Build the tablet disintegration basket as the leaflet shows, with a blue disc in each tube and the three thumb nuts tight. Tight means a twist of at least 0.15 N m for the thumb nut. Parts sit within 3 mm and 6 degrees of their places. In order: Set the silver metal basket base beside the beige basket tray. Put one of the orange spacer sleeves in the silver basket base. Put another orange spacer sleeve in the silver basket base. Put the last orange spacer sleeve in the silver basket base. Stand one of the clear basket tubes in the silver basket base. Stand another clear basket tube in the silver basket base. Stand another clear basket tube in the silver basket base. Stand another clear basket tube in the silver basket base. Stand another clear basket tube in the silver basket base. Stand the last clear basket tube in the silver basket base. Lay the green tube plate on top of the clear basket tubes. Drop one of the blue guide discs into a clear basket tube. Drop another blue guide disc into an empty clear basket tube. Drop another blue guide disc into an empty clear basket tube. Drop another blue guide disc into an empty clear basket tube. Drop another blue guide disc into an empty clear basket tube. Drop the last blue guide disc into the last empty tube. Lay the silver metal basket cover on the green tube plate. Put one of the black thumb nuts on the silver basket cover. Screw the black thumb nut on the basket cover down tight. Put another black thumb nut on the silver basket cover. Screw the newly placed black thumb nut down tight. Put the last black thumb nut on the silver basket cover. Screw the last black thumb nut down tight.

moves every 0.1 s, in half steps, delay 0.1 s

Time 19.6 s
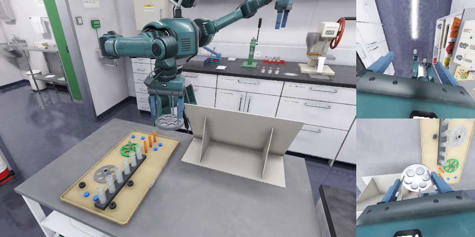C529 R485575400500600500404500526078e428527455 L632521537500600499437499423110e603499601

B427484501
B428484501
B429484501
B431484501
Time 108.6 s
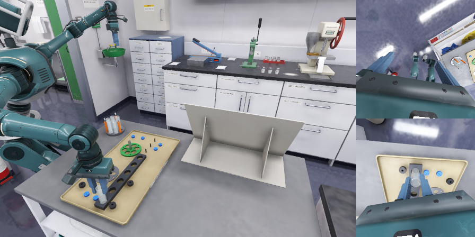C529 R435628365500600500400500509023e361559374 L401546598500600499536499407110e334524606

R498436526
R494432550
R491444574
R489460593
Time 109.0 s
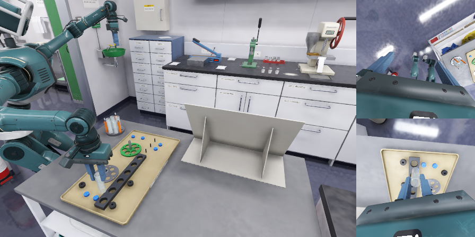C529 R434616371500600500400500509023e359559373 L401546598500600499536499407110e334524606

R488468600e501504502
R487474603e507502505
R488476605e516498505
R488480605
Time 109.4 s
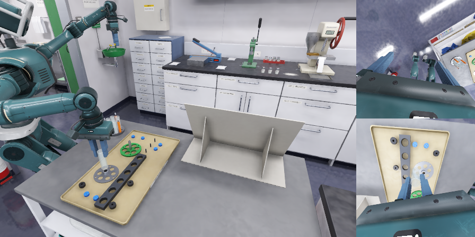C529 R431608394500600500400500509023e359559373 L401546598500600499536499407110e334524606

R488482605
R488484605
R488484605
R488486605e546484524
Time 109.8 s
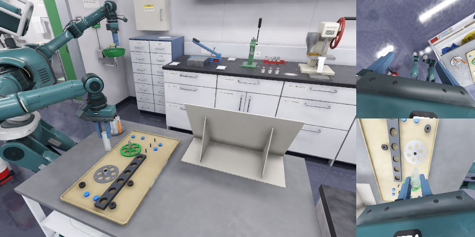C529 R429605414500600500400500509023e364558375 L401546598500600499536499407110e334524606

R487488606e548478527 Le498496501
R487488606
R488488605500498500500
R488490605
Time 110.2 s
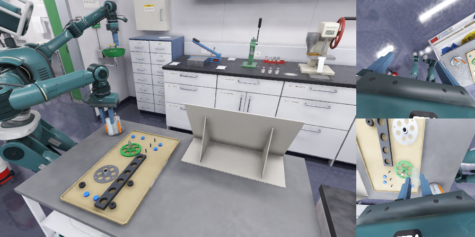C529 R426601439500600499400500509023e378553383 L400546598500600499536499407110e334524606

R489492607
R487492607e560478559
R487494606e555472564
R487496603
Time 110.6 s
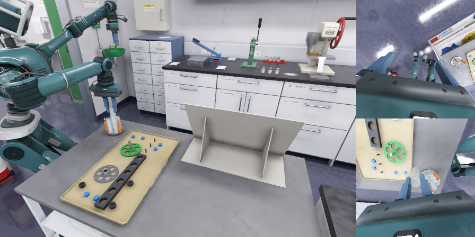C529 R423600462500600499400500508023e391548396 L401546598500600499536499407110e334524606

R490500599
R491508579
R494520546
R498520519
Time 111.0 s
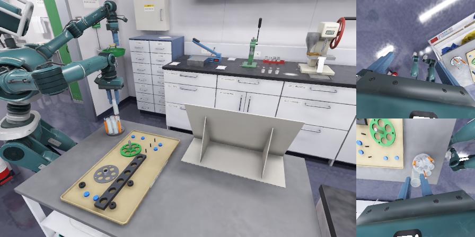C529 R421600479500600499400500508023e398545407 L401546598500600499536499407110e334524606

R500510504
hold
hold
R499518498
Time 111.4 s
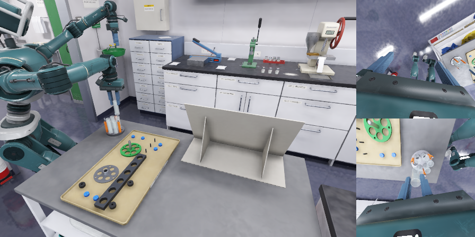C529 R420603482500600500400500508023e399546409 L401546598500600499536499407110e334524606

R499536498
R499554498
R500564500
R500570500
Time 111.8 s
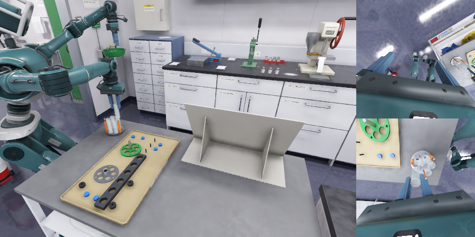C529 R420610481500600499400500508023e400549409 L401546598500600499536499407110e334524606

R500568500
R500558500
R500544500e504508507
R500532500e503504505
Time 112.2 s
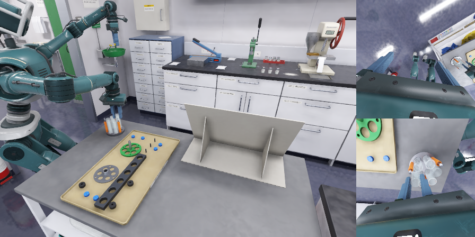C529 R420624481500600499400500508023e401555410 L401546598500600499536499407110e334524606

R502522499
hold
R500504500
hold
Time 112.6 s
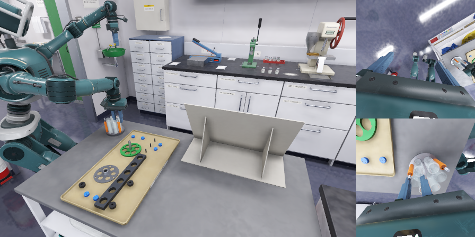C529 R420629481500600500400500508023e401556411 L401546598500600499536499407110e334524606

hold
R500498500500498500515
R500498500500498500508
R500500500500500500500
hold
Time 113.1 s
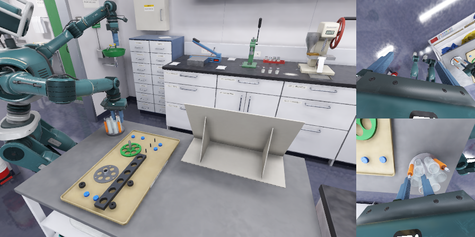C529 R420629481500600500400500507031e401556411 L401546598500600499536499407110e334524606

R500498500
R500484500
R501466497
R507446487
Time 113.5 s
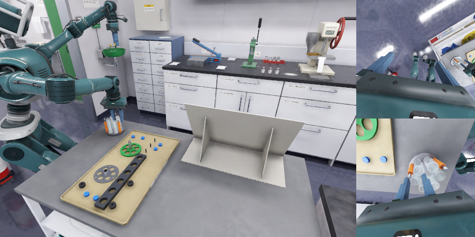C529 R420627481500600500400500508031e401555411 L401546598500600499536499407110e334524606

R516438469
R531454442
R543478417500498500500
R550494405
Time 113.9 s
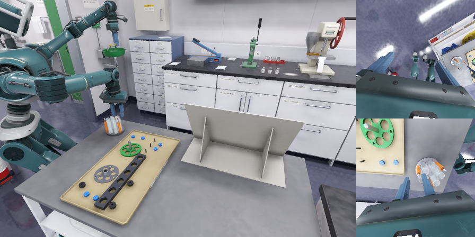C529 R425616472500600500400500507031e398552405 L400546598500600499536499407110e334524606

R550498405e465502453
R550504405500498500500e466500459
R550508405
R548514408
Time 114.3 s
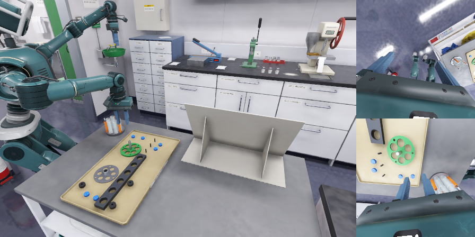C529 R437616449500600500400500506031e388554392 L400547598500600499536499407110e334524606

R542520420
R526528449
R510532479
R503522496497498499500
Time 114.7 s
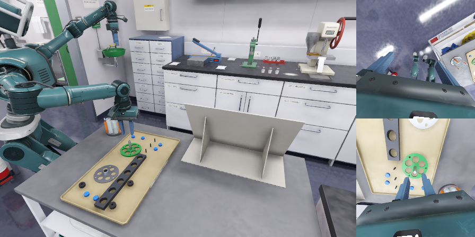C529 R443622438500600500400500506031e386556390 L401546598500600499536499407110e334524606

hold
R500500500500500500500
hold
R500502500500500500491
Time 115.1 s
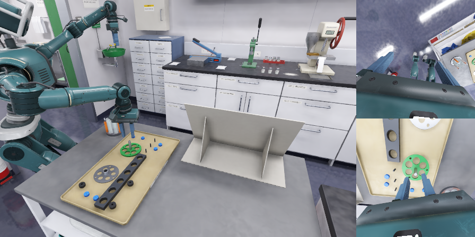C529 R444623438500600500400500505031e386556390 L401546598500600499536499407110e334524606

R499516503500500500500
R499530503
R501536502
R500534500
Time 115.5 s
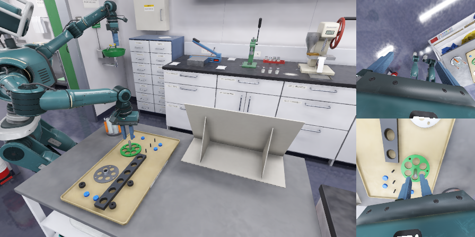C529 R444628438500600500400500505022e387557391 L401546598500600499536499407110e334524606

R500532500
R500530500
R500528500
R500526500
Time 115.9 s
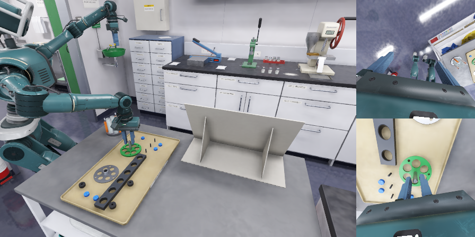C529 R444635438500600500400500505022e388559392 L401546598500600499536499407110e334524606

R500516500
hold
hold
R500500500500500500478
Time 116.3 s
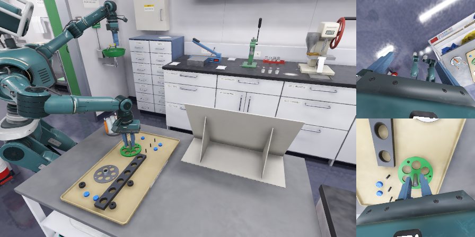C529 R444637438500600500400500505022e388560392 L401546598500600499536499407110e334524606

hold
hold
hold
R500496500
R500482500
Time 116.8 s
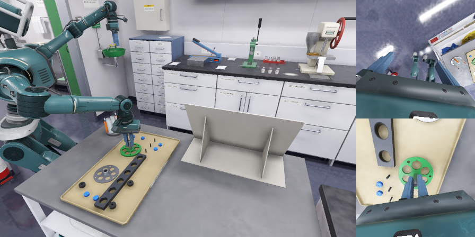C529 R444637438500600500400500505011e388560392 L401546598500600499536499407110e334524606

R497462504500498500500
R486440521500492500500e493478495
R473428540500484500500
R462434558500472500500
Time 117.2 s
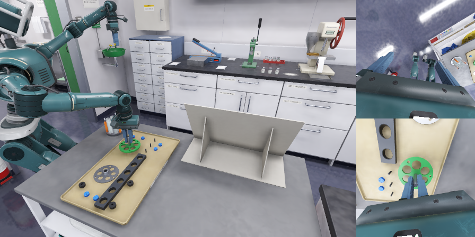C529 R442629440500600500400500503011e387557391 L401546598500600499536499407110e334524606

R457446565501464502500
R455456566501462502500
R456464563500462500500
R458468562500462500500
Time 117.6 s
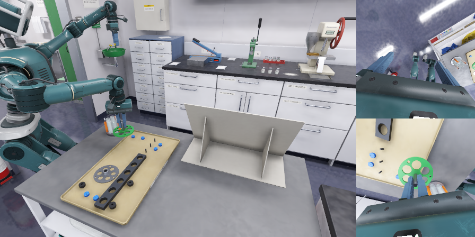C529 R432616454500600500403500475011e389553393 L401546598500600499536499407110e334524606

R458470562500462500500
R457472565500462500500e523478531
R456474567500462500500
R450476573501464502500
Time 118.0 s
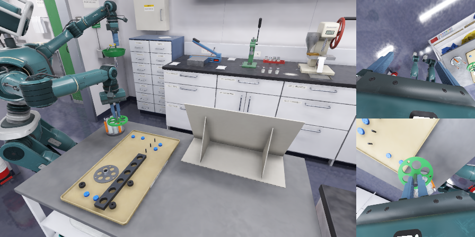C529 R423610468501600500414500449011e394550400 L401546598500600499536499407110e334524606

R450480573501466502500
R461494556500476500500
R477508534500488500500
R489510514
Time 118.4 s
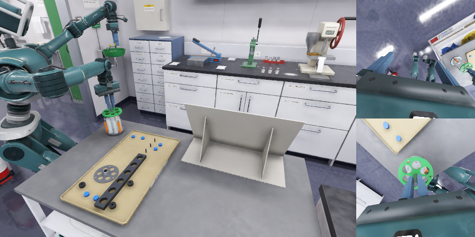C529 R414607480501600499426500433011e398548407 L401546598500600499536499407110e334524606

R497504504500498500500
hold
hold
R502516499
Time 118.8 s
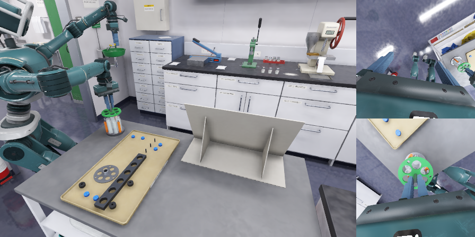C529 R413608482500600499428500431011e399548408 L401546598500600499536499407110e334524606

R502530499
R502530499
R500524500
R500522500
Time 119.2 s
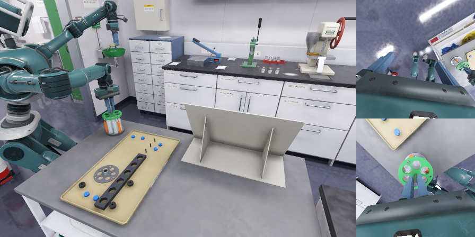C529 R413613482500600499428500431011e400551408 L401546598500600499536499407110e334524606

R500520500
R500520500
R500518500
R500512500
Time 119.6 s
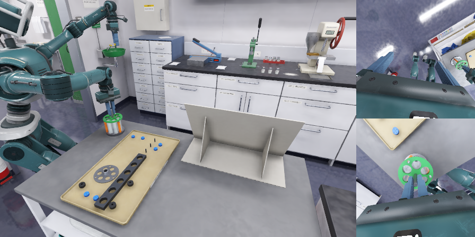C529 R413618482500600499428500431011e400553409 L401546598500600499536499407110e334524606

hold
hold
R500500500500500500516
hold
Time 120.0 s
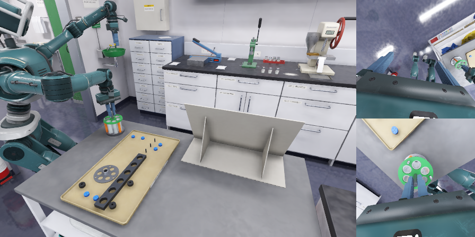C529 R413619482500600500428500431011e400553409 L401546598500600499536499407110e334524606

hold
hold
R500498500
R500486500
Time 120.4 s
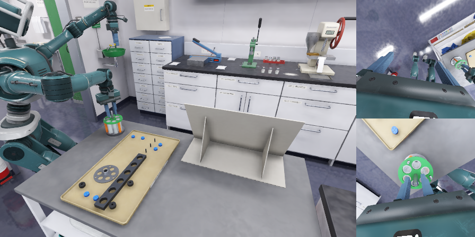C529 R413619482500600500428500431027e400553409 L401546598500600499536499407110e334524606

R502468499
R509450495
R522442486e492476488
R548466471e489484483
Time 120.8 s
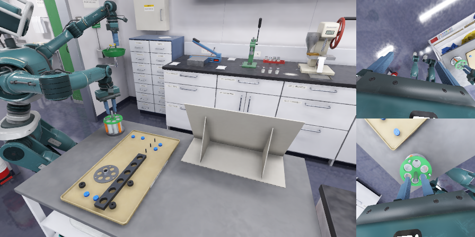C529 R415611481501600500428500431027e399549407 L401546598500600499536499407110e334524606

R572498456
R580526450
R578540451
R569556456500500500500
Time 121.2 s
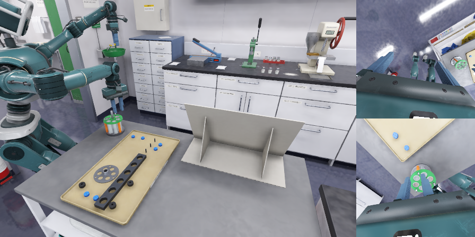C529 R429612472500600500428500431027e397551404 L401546598500600499536499407110e334524606

R560566463
R543576474
R526580485
R511566495
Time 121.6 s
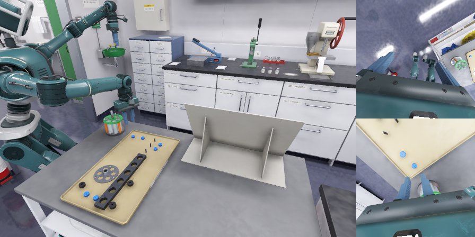C529 R441626465499600500428499431027e398557405 L401546598500600499536499407110e334524606

R504544498
R498520501
hold
hold
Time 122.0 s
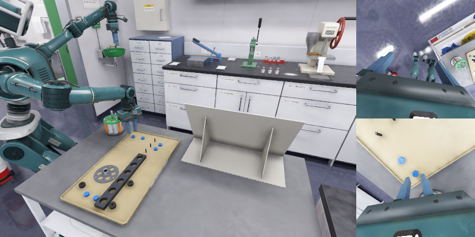C529 R441634465500600500428500431027e399560406 L401546598500600499536499407110e334524606

hold
R500510500e501498502
R500520500e502502504
R500528500e503508505
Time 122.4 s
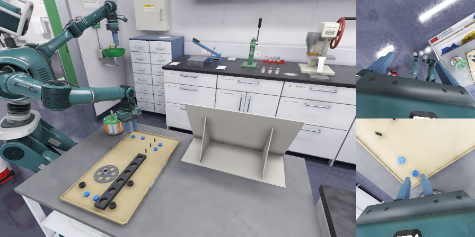C529 R441636465500600500428500431027e399560406 L401546598500600499536499407110e334524606

R500530500e503512505
R500526500e503510505
R500520500e502508504
R500512500e501500502
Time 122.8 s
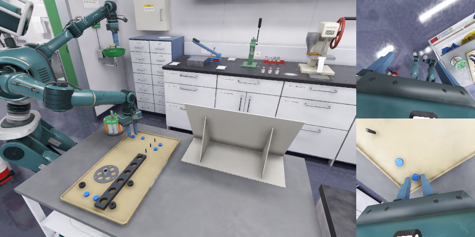C529 R441641465500600500428500431027e399562407 L401546598500600499536499407110e334524606

Re501498502
hold
hold
R500500500500500500489
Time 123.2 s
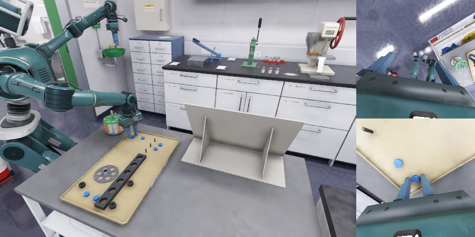C529 R441642465500600500428500431027e400562408 L401546598500600499536499407110e334524606

hold
hold
hold
R500498500
R500486500500500500497
